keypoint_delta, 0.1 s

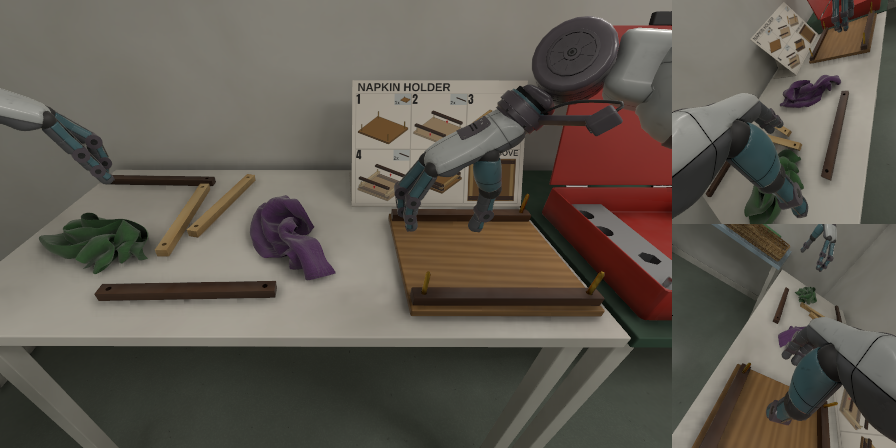R 173 292 421, 0 100 -1, -100 0 10, 80, tips 21 9 154, 30 110 155, 6 109 155. L -418 228 409, 0 100 0, -71 0 -71, 119, tips 22 14 152, 30 -130 154, 6 -130 154. Base. Head 0 35. Camera 433, 0 58 81, 100 0 0

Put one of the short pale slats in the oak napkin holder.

R454501523480501503515499502t500509500i500489500m500489500 L500500500501501499501501499 B500500500 E500500
